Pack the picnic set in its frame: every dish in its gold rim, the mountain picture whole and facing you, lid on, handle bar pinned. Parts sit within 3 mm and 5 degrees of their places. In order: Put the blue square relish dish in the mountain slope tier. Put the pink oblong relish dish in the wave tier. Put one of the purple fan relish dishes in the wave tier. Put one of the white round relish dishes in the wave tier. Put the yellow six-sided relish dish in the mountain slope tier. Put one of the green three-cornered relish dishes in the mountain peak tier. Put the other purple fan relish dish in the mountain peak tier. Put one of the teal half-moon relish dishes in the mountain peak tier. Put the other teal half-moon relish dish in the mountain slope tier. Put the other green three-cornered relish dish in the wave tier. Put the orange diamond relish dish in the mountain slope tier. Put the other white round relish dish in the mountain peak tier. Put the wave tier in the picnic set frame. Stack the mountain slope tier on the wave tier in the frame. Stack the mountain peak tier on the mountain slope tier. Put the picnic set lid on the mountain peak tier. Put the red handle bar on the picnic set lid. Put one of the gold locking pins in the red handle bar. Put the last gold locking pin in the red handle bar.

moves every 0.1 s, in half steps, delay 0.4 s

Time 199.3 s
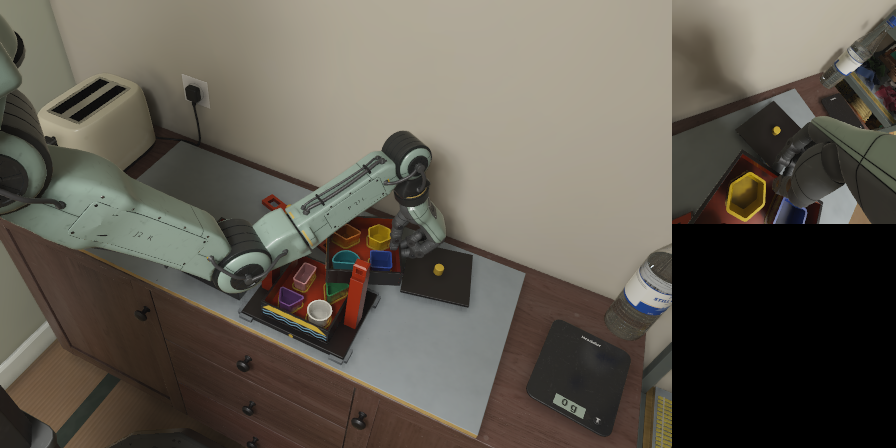C546 R549713442464593499593536502001t519545648i531564650m508566650r486552567e471674395

R475496536501464503500
R473498535501464503500
R473498535501462503500
R473498535500462500500
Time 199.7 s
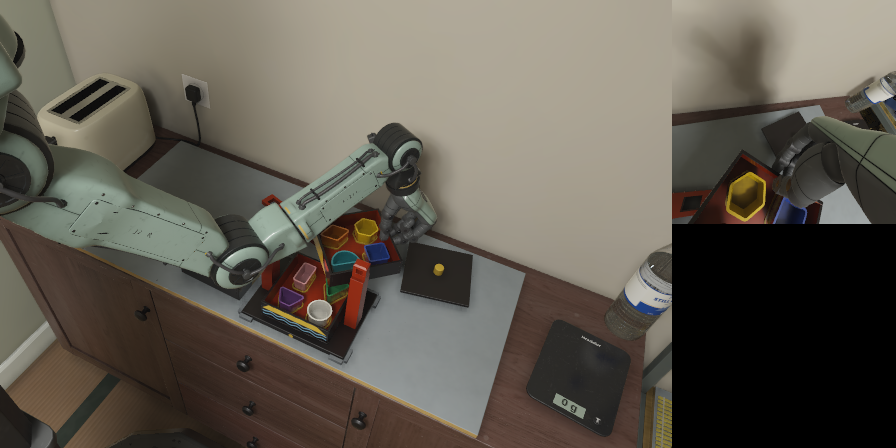C546 R543713450466593488589536529001t519545648i531564650m508566650r486552567e469674398

R473498535500464500500
R471498534501464503500
R471496532501464503500
R470496529499464502500
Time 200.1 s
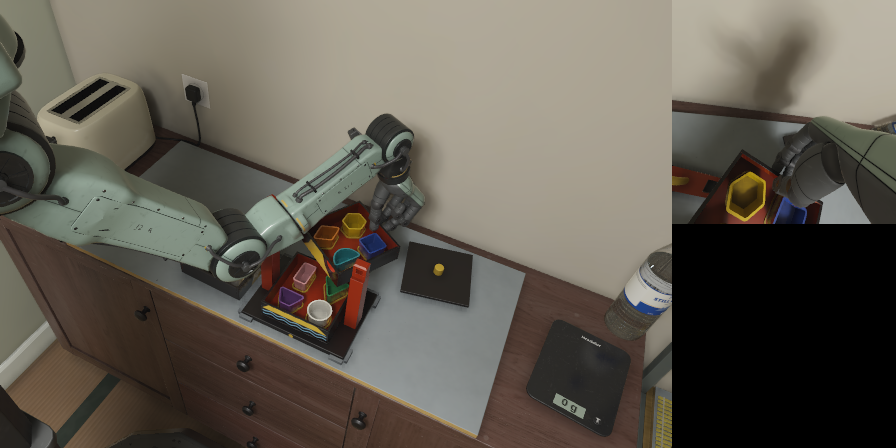C546 R538713457470593479577536553001t519545648i531564650m508566650r486552567e468673401

R471498527499464502500
R473498519499470502500
R474498510499476502500
R477498496499482502500
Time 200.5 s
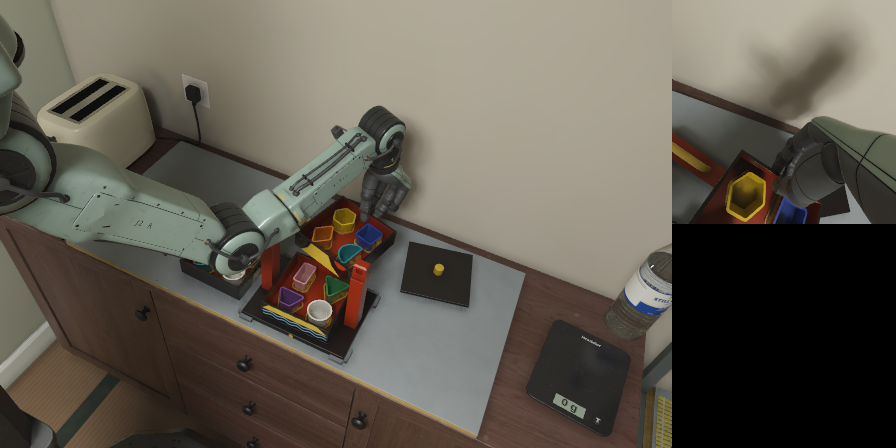C546 R533714464476593473562536570001t519545648i531564650m508566650r486552567e467673403

R482498487499490502500
R491498488
hold
hold
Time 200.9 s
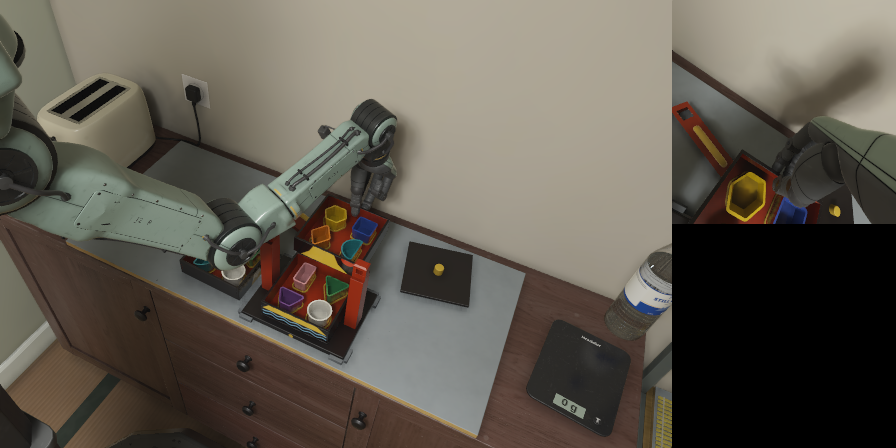C546 R526714468484593468542536583001t519545648i531564650m508566650r486552567e465673404

R499498502497500501500
hold
R499496497
R493498487497504498500
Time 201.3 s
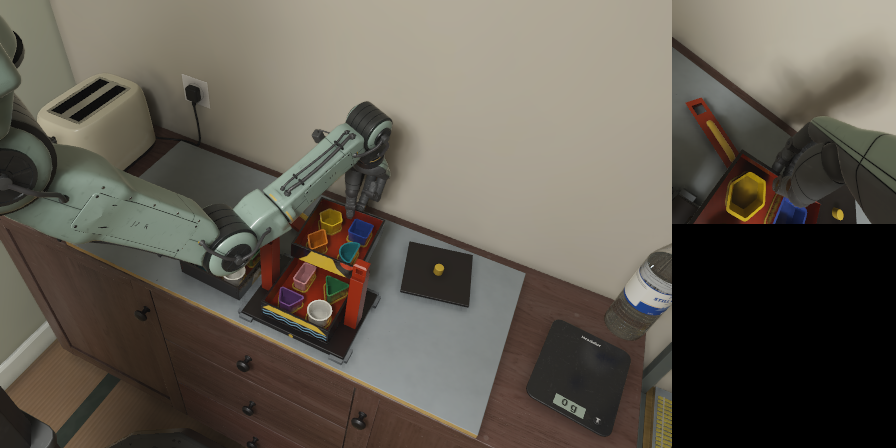C546 R525714466484593468539536585001t519545648i531564650m508566650r486552567e464674403

R488500477495508497500
R484500471495506497500
R484500471
R491500483
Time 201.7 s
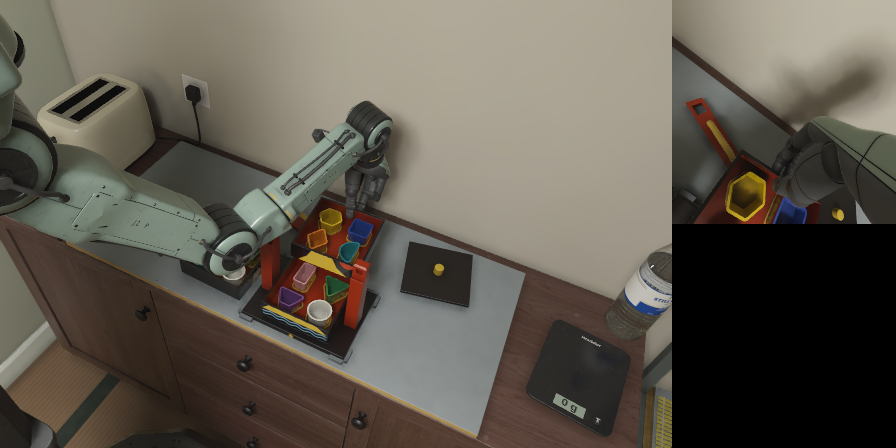C546 R524713465485593467540536584001t519545648i531564650m508566650r486552567e463675403

hold
R500496500
hold
R499498497
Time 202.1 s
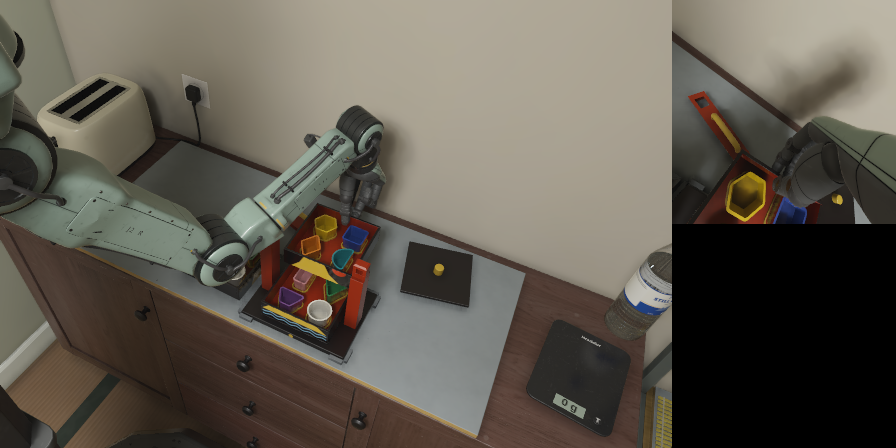C546 R521714460486593466544537582001t519545648i531564650m508566650r486552567e459679399

R493500484
R485502469
R480504454498502503500
R475504447
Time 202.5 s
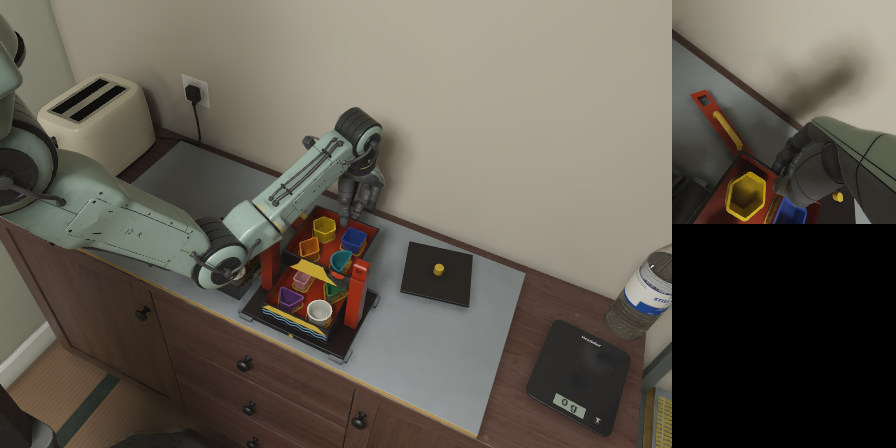C546 R521714459485593466543537582001t519545648i531564650m508566650r486552567e460679399

R473506441
R474508444
R479514456
R485518469
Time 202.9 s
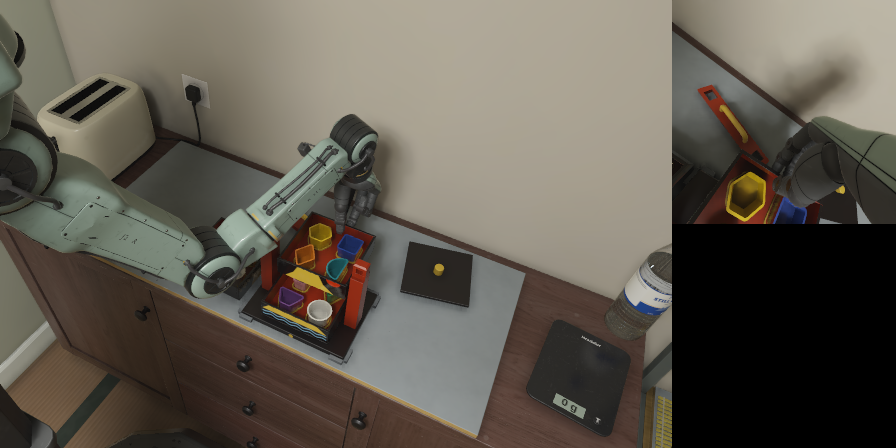C546 R518715452484593466544537582001t519545648i531564650m508566650r486552567e455683393

R493510484
R497502496
hold
R500498500
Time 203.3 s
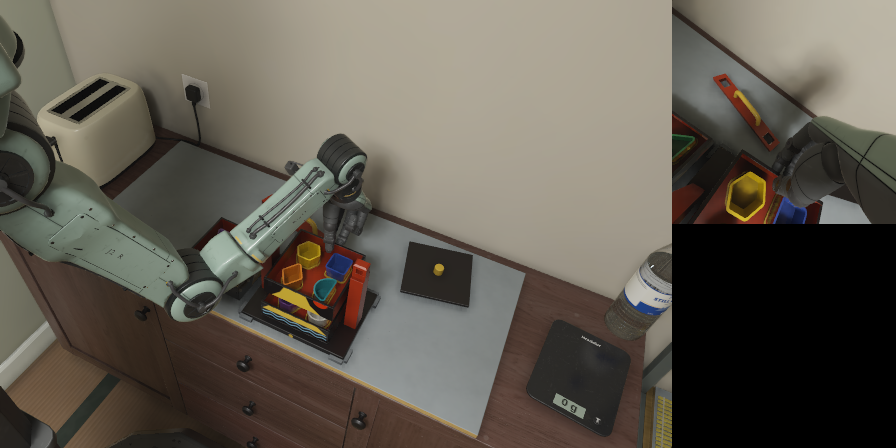C546 R513718441484593466544537582001t519545648i531564650m508566650r486552567e449688386

hold
R500502500500500500500
R499506502501500498500
R498506499
